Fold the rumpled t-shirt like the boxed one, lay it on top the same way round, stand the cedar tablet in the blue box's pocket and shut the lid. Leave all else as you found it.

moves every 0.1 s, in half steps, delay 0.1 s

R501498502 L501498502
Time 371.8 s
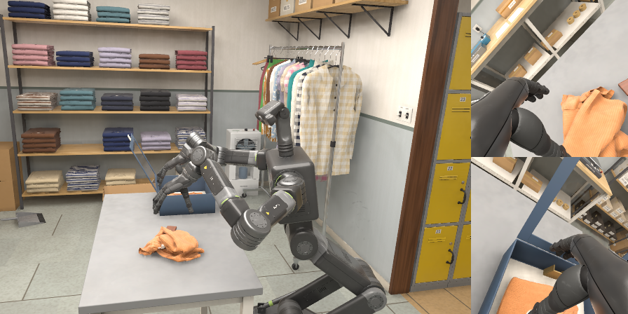C514 R430641671500600500400500498096t515488623i521606624m504606625r487607622l472604602e479625739 L448630571500600500600500502096t515512623i521394624m504394625r487393622l472396602e514621517

R504490501e503486505 L504490501
R504476501500500502500e509460506 L504476501500500502500e496494507
R504456501e517432508 L506456501e497482512
R505442503e521418507 L505444503e496472516
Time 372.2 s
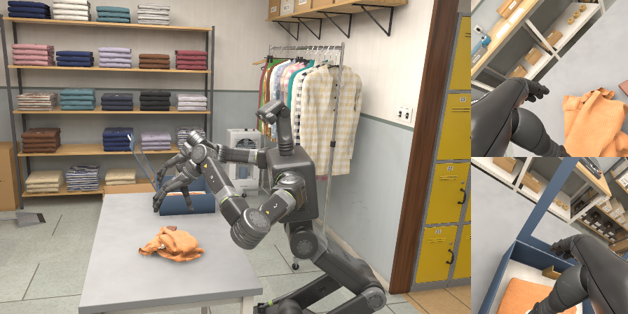C514 R430638670500600500400500498096t515488623i521606624m504606625r487607622l472604602e480622740 L448627571499600500600501502096t515512623i521394624m504394625r487393622l472396602e514621518

R503434503e519412505 L503434503e494460517
R501442502e518426502 L501442502e496464516
R500452502e516434500 L500450502e499464512
R500454500e515440499 L500454502e501464511
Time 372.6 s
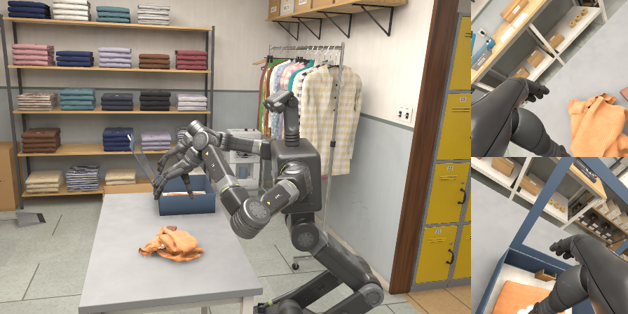C514 R430627671499600500400499498096t515488623i521606624m504606625r487607622l472604602e483606741 L448616571499600500600501502096t515512623i521394624m504394625r487393622l472396602e513614521

R502458500e515442499 L502456500e501466511
R502458500e513444499 L502458500e503468511
R501462502e515444499 L501460502e503468511
R500468502e512446501 L500468502e506468510
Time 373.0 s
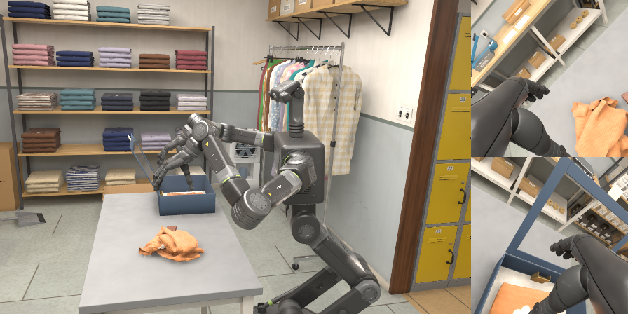C514 R430619670499600500400499498096t515488623i521606624m504606625r487607622l472604602e486594741 L448608571499600500600501502096t515512623i521394624m504394625r487393622l472396602e513607523

R500484502500500498500e508462500 L500482502500500498500e501486511
L500494502e498500508
hold
hold
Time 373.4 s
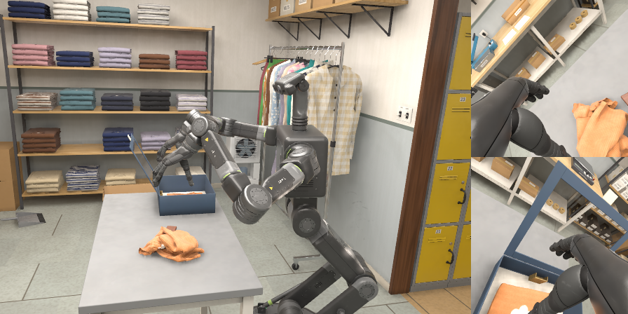C514 R430616671500600500400500498096t515488623i521606624m504606625r487607622l472604602e488587741 L448605571501600500600499502096t515512623i521394624m504394625r487393622l472396602e514604525

hold
hold
R503496503 B499502501
B497509507
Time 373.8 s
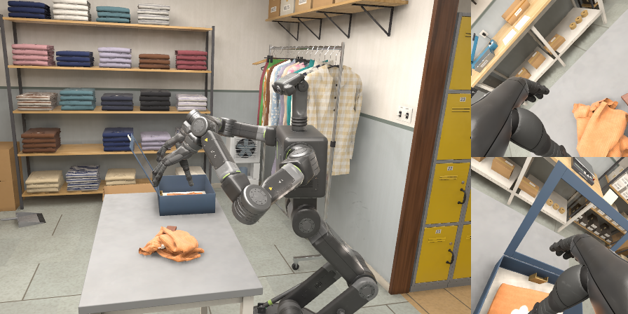C514 R430616670500600500400500498096t515488623i521606624m504606625r487607622l472604602e488587741 L448605571500600500600500502096t515512623i521394624m504394625r487393622l472396602e514604525

B492522517
B487536528
B482547537
B479553542
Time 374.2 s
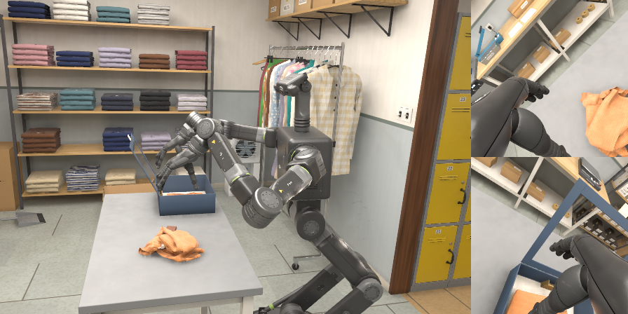C514 R432616654501600500400501492096t515488623i521606624m504606625r487607622l472604602e487587730 L455605556501600500600499507096t515512623i521394624m504394625r487393622l472396602e522604515

B478556544
B479553541
B482546536
B486537529
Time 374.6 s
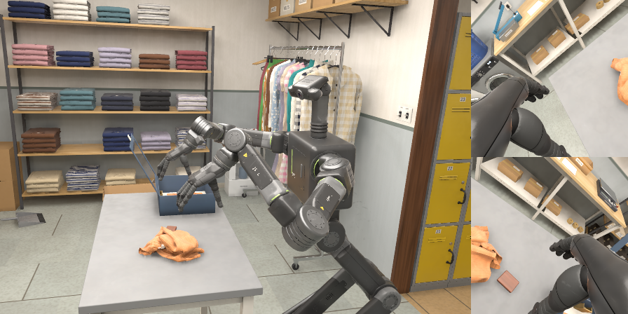C514 R443616614500600501402500480096t515488623i521606624m504606625r487607622l472604602e487587698 L478605519500600501598500520096t515512623i521394624m504394625r487393622l472396602e548604488

B492523518
B497509507
L496498509498500500500
hold
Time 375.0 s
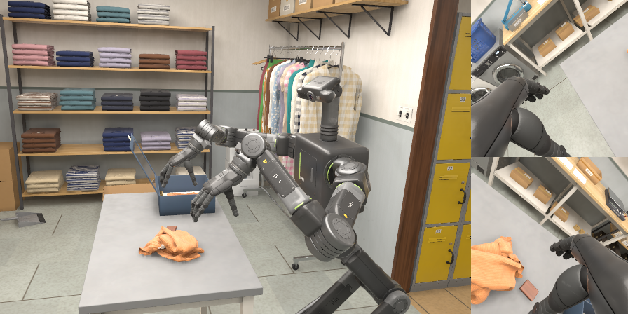C514 R448616600500600501403500476096t515488623i521606624m504606625r487607622l472604602e489587683 L487605507500600501597500524096t515512623i521394624m504394625r487393622l472396602e560604477

hold
hold
hold
L504496499
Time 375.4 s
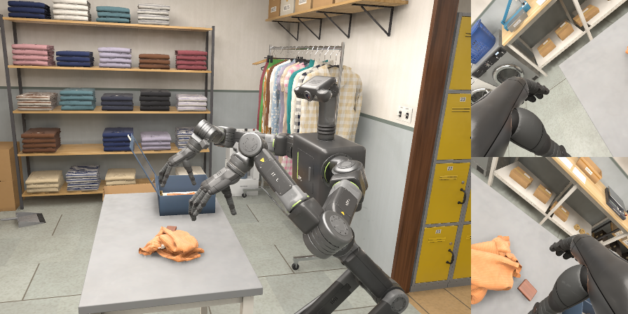C514 R447616601500600500403500476096t515488623i521606624m504606625r487607622l472604602e488587683 L486605508500600500597500524096t515512623i521394624m504394625r487393622l472396602e561604477

hold
hold
hold
hold
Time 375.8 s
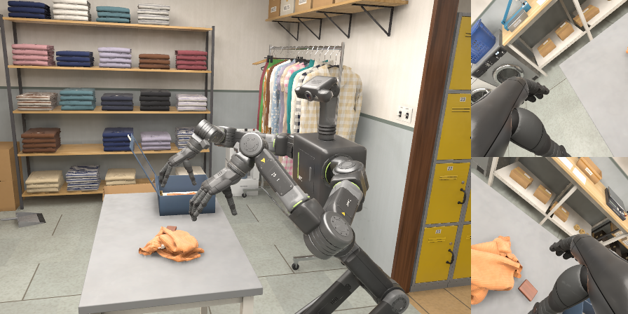C514 R447616601500600500403500476096t515488623i521606624m504606625r487607622l472604602e488587682 L486605508500600500597500524096t515512623i521394624m504394625r487393622l472396602e561604477

hold
R504498501
R507502498497500497500
R512506495494498492500
R519510490491498487500e501504504
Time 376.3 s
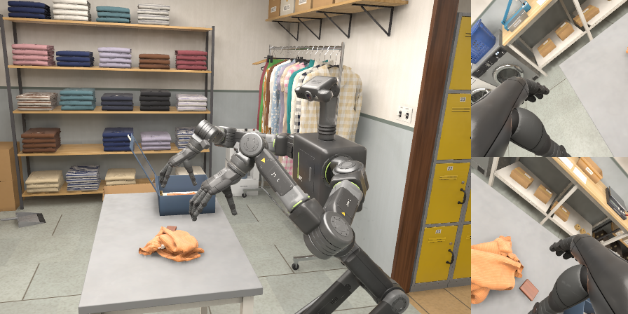C514 R448616601501600499403501476096t515488623i521606624m504606625r487607622l472604602e488587682 L486605508500600500597500524096t515512623i521394624m504394625r487393622l472396602e561604477

R524512487488498483500e501502504
R531516483485498478500e502504507
R538516480480498474500e502508507
R545516476477500470500e503508511
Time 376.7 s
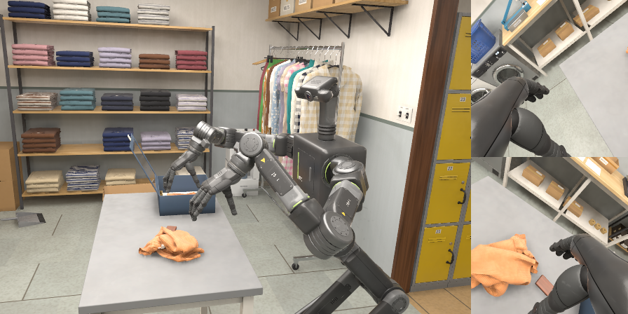C514 R453619597514599491404511474096t515488623i521606624m504606625r487607622l472604602e488588683 L486605508500600500597500524096t515512623i521394624m504394625r487393622l472396602e561604477

R550514473474502465500e503510511
R555510470471502460500e503512511
R560504467468504455500e505514514
R564498466465506450500e505514514
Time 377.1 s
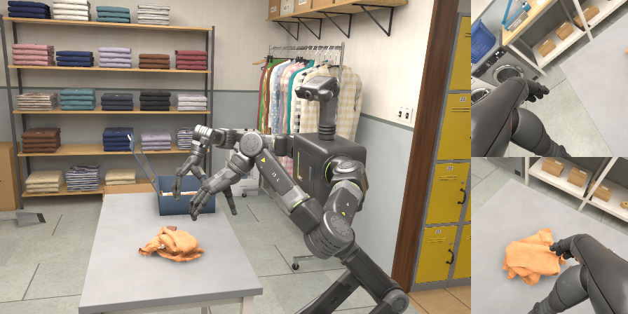C514 R463622591536590474409528471096t515488623i521606624m504606625r487607622l472604602e489590685 L486605508500600500597500524096t515512623i521394624m504394625r487393622l472396602e561604477

R566486465462510445500e506514516
R564478466461512441500e508516518
R560466467460514437500e508516518
R553454470460518430500e508516518
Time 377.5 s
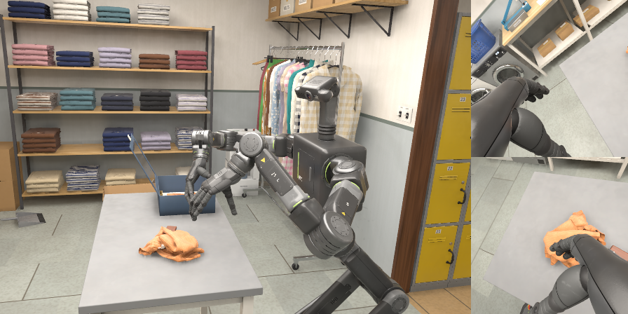C514 R477618583562562451422552467096t515488623i521606624m504606625r487607622l472604602e490592688 L486605508500600500597500524096t515512623i521394624m504394625r487393622l472396602e561604477

R544444472460522426500e509518521
R531432475460524420500e510520519
R515424481460528418500e511518521
R497422489464530413500e511520521
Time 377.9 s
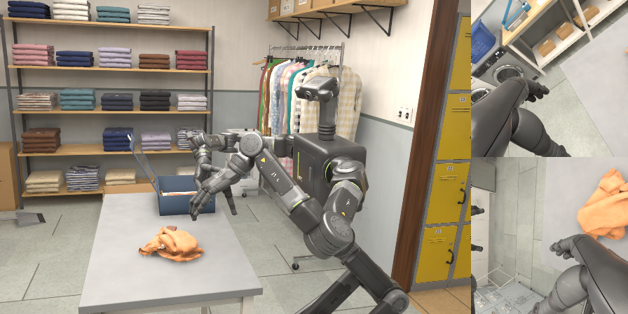C514 R484605576572511431449576459096t515488623i521606624m504606625r487607622l472604602e492595692 L486605508500600500597500524096t515512623i521394624m504394625r487393622l472396602e561604477

R481422495464532411500e512520519
R460426503465534407500e513518522
R442434510468536404500e514520520
R427448519471536400500e514520520
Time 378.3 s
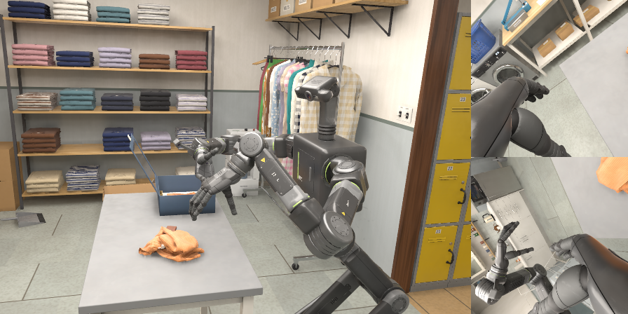C514 R478589575545457421488584447096t515488623i521606624m504606625r487607622l472604602e494599696 L486605508500600500597500524096t515512623i521394624m504394625r487393622l472396602e561604477

R413460526473536394500e515518522
R406478532475534391500e514516520
R402496538476534387500e514518518
R404516540476532379500e514516518
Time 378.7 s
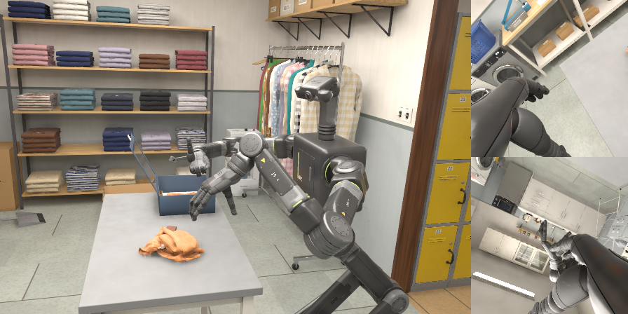C514 R459582580485433427529567432096t515488623i521606624m504606625r487607622l472604602e497602700 L486605508500600500597500524096t515512623i521394624m504394625r487393622l472396602e561604477

R411532544476530372500e516518518
R420546550476526371500
R430552559474526372500
R442552570472526380500
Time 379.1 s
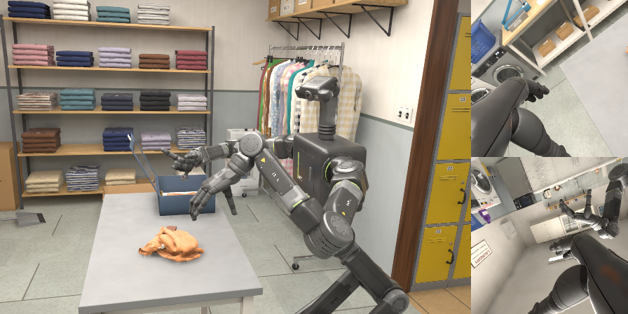C514 R439590589425463445552519417096t515488623i521606624m504606625r487607622l472604602e500605704 L486605508500600500597500524096t515512623i521394624m504394625r487393622l472396602e561604477

R453544581470528388500
R465532592470528398500e533504541
R476520597470526406500e537500544
R489514596470524414500e538496545
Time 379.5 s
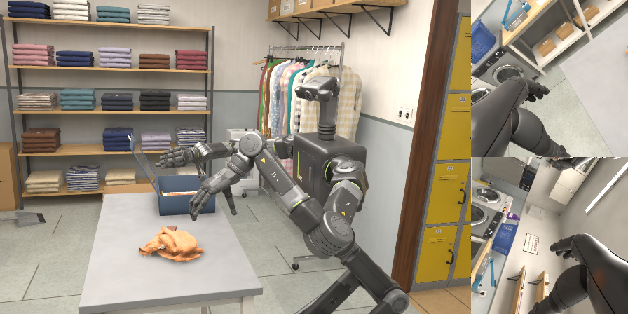C514 R429600606409518463531469410096t515488623i521606624m504606625r487607622l472604602e505606710 L486605508500600500597500524096t515512623i521394624m504394625r487393622l472396602e561604477

R503510589470520421500e539492543
R514506578473518427500e536490538
R523502567474514432500e536490536
R529498559476512438500e534488531
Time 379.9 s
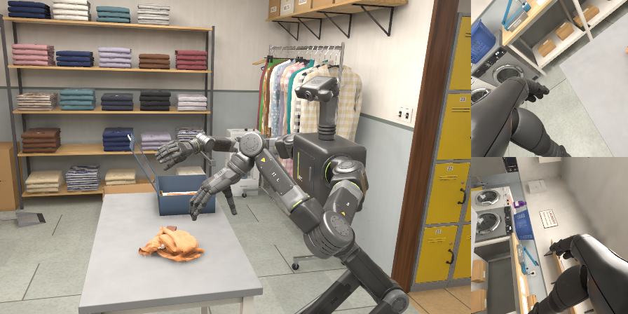C514 R430604622424556467496445417096t515488623i521606624m504606625r487607622l472604602e512605718 L486605508500600500597500524096t515512623i521394624m504394625r487393622l472396602e561604477

R535496550479510443500e532488529
R537492542481508450500e529488526
R537492534482506456500e522490518
R535490527485504461500
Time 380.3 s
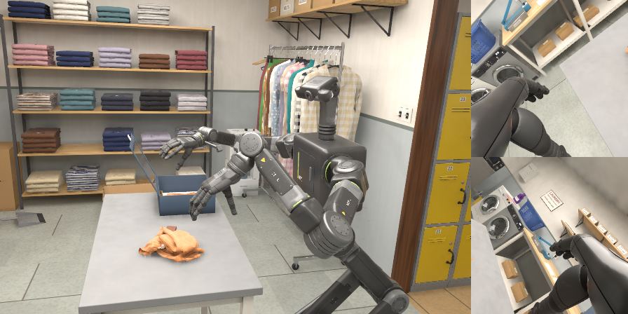C514 R437604631446575462469440426096t515488623i521606624m504606625r487607622l472604602e519603724 L486605508500600500597500524096t515512623i521394624m504394625r487393622l472396602e561604477

R532490522487502468500
R529490517490502473500
R523492514493502478500
R518492509496500484500
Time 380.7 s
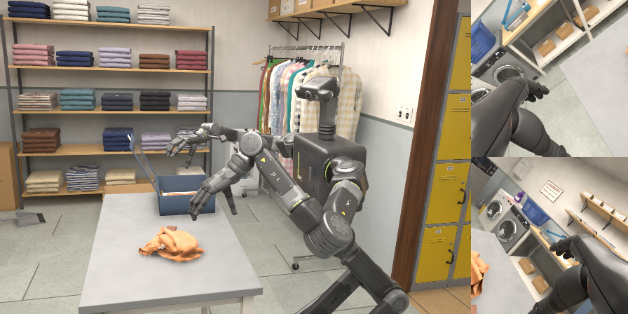C514 R444603635462581456455442432096t515488623i521606624m504606625r487607622l472604602e523600727 L486605508500600500597500524096t515512623i521394624m504394625r487393622l472396602e561604477

R513494505496500491500
hold
hold
hold
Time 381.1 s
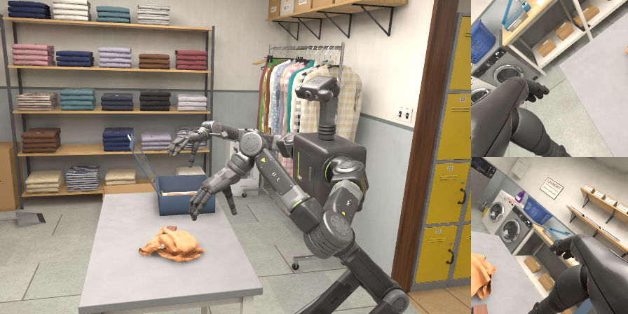C514 R446603636467582454452443433096t515488623i521606624m504606625r487607622l472604602e524599728 L486605508500600500597500524096t515512623i521394624m504394625r487393622l472396602e561604477

hold
hold
R502496499
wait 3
L488508514t500497501i500503501m500504500r500504500l500503502
L472516528500502500500t500491501i500509501m500509500r500510500l500507504
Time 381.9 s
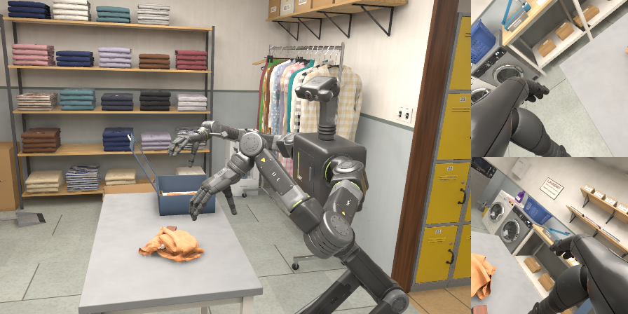C514 R446602636467582454452443433096t515488623i521606624m504606625r487607622l472604602e524599728 L486605508500600500597500524096t515512623i521394624m504394625r487393622l472396602e561604477

R502498500 L461524542t500494502i500503501m500501500r500506500l500504502
L456526543500502500500t500478503i500511502m500506500r500506500l500504502
L454528546t500497500i500503500
L453530550500502500500t500488501i500507501
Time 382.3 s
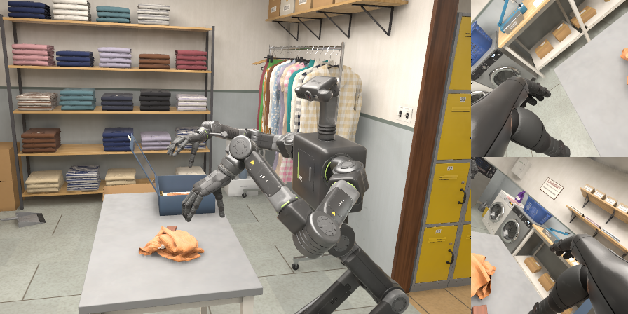C514 R446602636467582454452443433096t515488623i521606624m504606625r487607622l472604602e524599728 L479610516501600500597499523079t515497627i521404627m504401625r488402622l472403606e554606481

L450530552500504502500t500510498i500495499
L447532555t500501500i500499500m500502500
L445534554t501484500i500509501m500507500
L445534556500502500500t500503499i500500499m500501500
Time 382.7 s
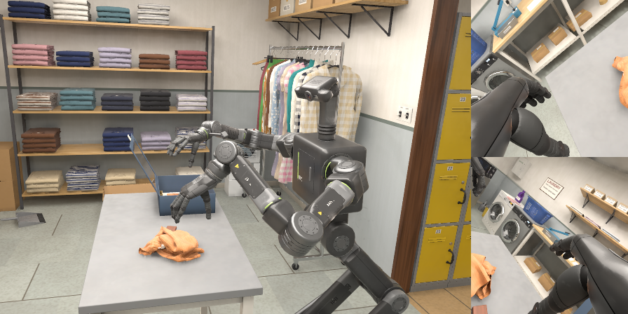C514 R446602636467582454452443433096t515488623i521606624m504606625r487607622l472604602e524599728 L468616526500600500598500521079t515499626i521404626m504405625r488404622l472404607e545609488

L445534556t500491500i500504500m500503500
L444534558500504502500t499513498i500494498m500496500
L442536558
L442536558500504502500i500496499
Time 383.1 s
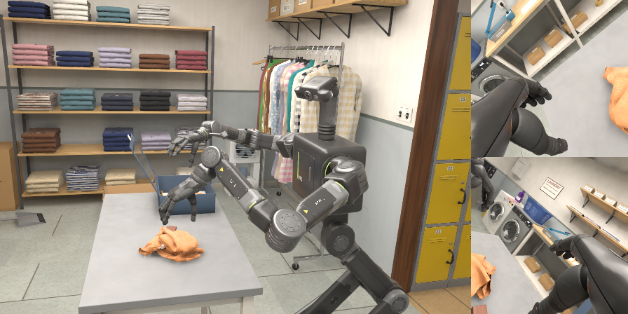C514 R446602636467582454452443433096t515488623i521606624m504606625r487607622l472604602e524599728 L457623537500600500598500519074t515496625i521407626m504406625r488404622l472404607e536612497

L442536558
L445534556500504500500
L445532554
L448532553e469496552
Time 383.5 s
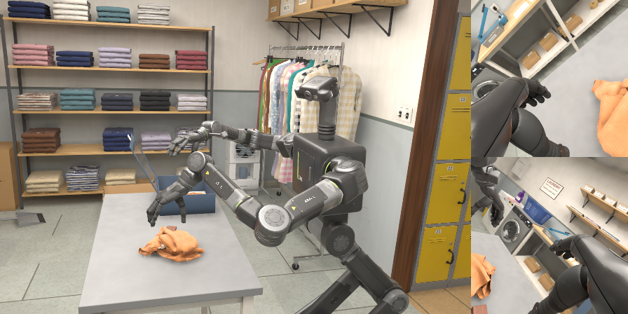C514 R446602636467582454452443433096t515488623i521606624m504606625r487607622l472604602e524599728 L445631548501600500599499517083t514502624i521404625m504404625r488404622l472404607e528613507

L450532552501502502500
L451530550
L453528548501504502500
L456526545
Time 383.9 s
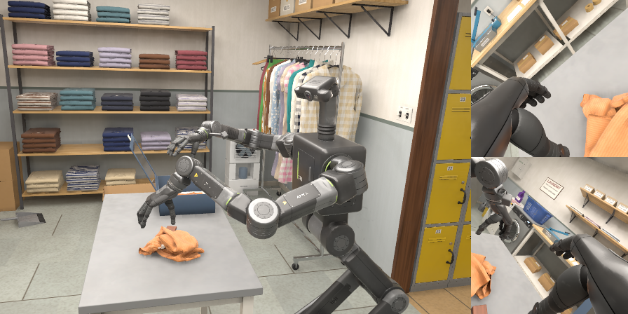C514 R446602636467582454452443433096t515488623i521606624m504606625r487607622l472604602e524599728 L435637559501600500599499516083t514502624i521404625m504404625r488404622l472404607e522613518

L461524540500502502500
L467520535
L478512521
hold
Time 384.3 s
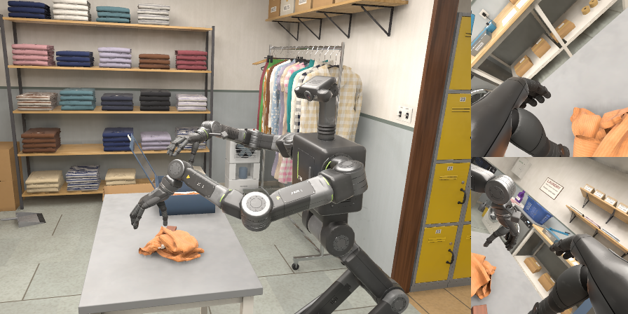C514 R446602636467582454452443433096t515488623i521606624m504606625r487607622l472604602e524599728 L427642566500600500599500514083t514502624i521404625m504404625r488404622l472404607e518612528

hold
hold
hold
hold
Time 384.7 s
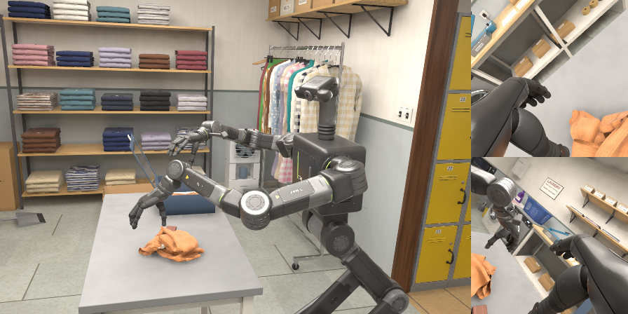C514 R446602636467582454452443433096t515488623i521606624m504606625r487607622l472604602e524599728 L427642567500600500599500515083t514502624i521404625m504404625r488404622l472404607e518611530

hold
L504496499
L504494499
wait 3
L494506501500498500500t501497500i500504500m500503500r500503500l500503501
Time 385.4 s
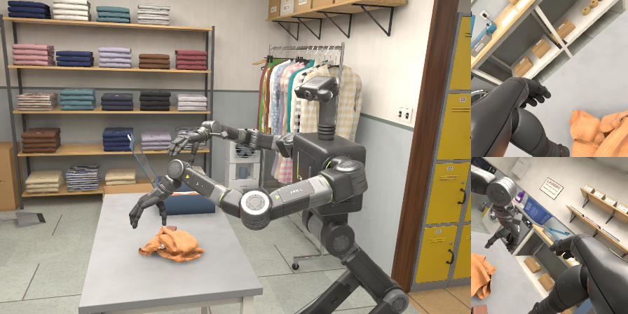C514 R446602636467582454452443433096t515488623i521606624m504606625r487607622l472604602e524599728 L427642567500600500599500515083t514502624i521404625m504404625r488404622l472404607e518611530

L485514501500494500500t501492500i500509500m500508500r500508500l500508503
L479522503500490500500t500488500i500513500m500512500r500512500l500512502
L479526503500486500500t500488500i500513500m500512500r500512500l500511501
L479530503500486500500t500489500i500511500m500511500r500511500l500508499
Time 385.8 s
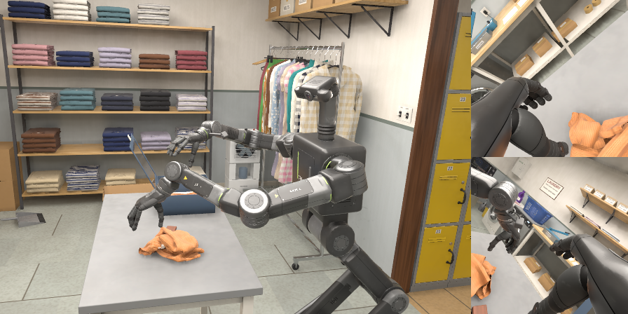C514 R446602636467582454452443433096t515488623i521606624m504606625r487607622l472604602e524599728 L424644567500600500598500518068t515495624i521413625m504412625r488411622l472413610e517611533

L483532502500484500500t500496500i500505500m500505500r500505500l500502499e492490533
L485532502500484502500t500497500i500503500m500504500r500504500l500501500e493486527
L491532502500484502500t500497500e492486523
L496532501502488500500t500491499i500505499m500503499e495490519
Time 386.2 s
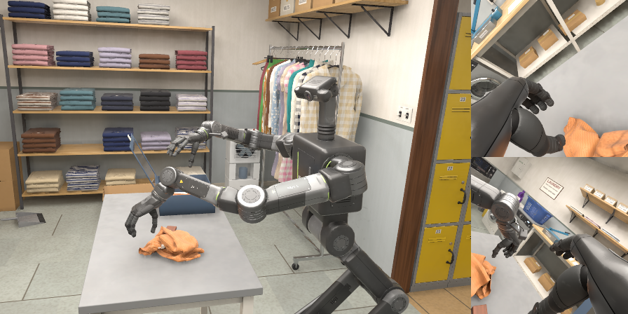C514 R446602636467582454452443433096t515488623i521606624m504606625r487607622l472604602e524599728 L420651568500600500596500528049t515486624i521422625m504421625r488421622l473420609e515609539

L500534500500490500500t500499500i500501500m500501500e499494514
L502534499500492500500t500501500i500499500e500496510
L504534499500494500500t500502500e498500508
L507530498500494500500e501502506
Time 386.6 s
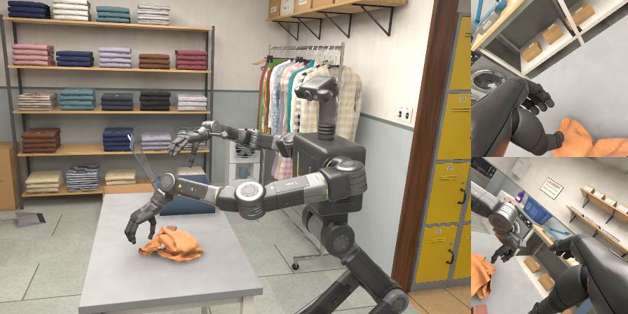C514 R446603636467582454452443433096t515488623i521606624m504606625r487607622l472604602e524599728 L419658569500600500594500535044t515482624i521424625m504423625r488423622l473421609e514608542

L508526500e501504502
L508514500e501502502
L504506499502498500500
L502498499
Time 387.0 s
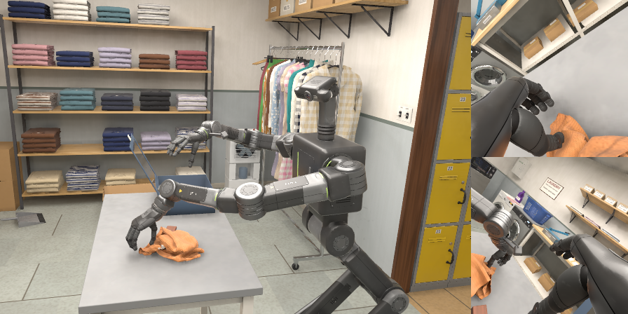C514 R446602636467582454452443433096t515488623i521606624m504606625r487607622l472604602e524599728 L420663569500600500593500537044t515483624i521423625m504423625r488423622l473421609e514609542

hold
hold
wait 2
L502502499
L502506499
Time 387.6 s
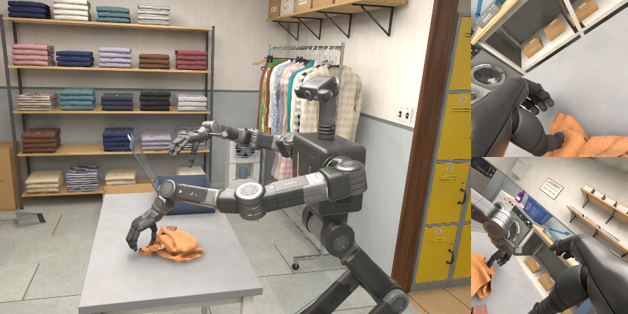C514 R446602636467582454452443433096t515488623i521606624m504606625r487607622l472604602e524599728 L420664569500600501593500538044t515483624i521423625m504423625r488423622l473421609e515609542

L504512499e499498504
L504512499e497494503
L503510497
L502508499t500501500
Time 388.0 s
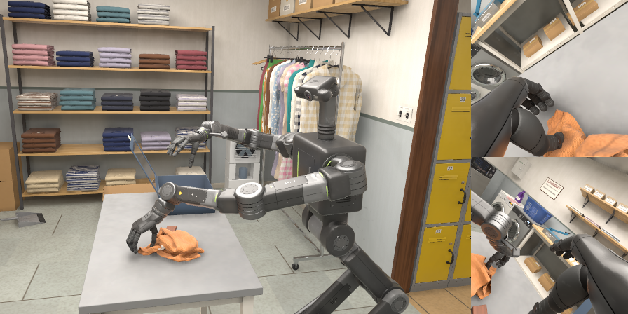C514 R446602636467582454452443433096t515488623i521606624m504606625r487607622l472604602e524599728 L420666569500600501592499538044t515483624i521423625m504423625r488423622l473421609e515608542

L502510499498500501500
L502512499
L502512499
L502512499t500500501
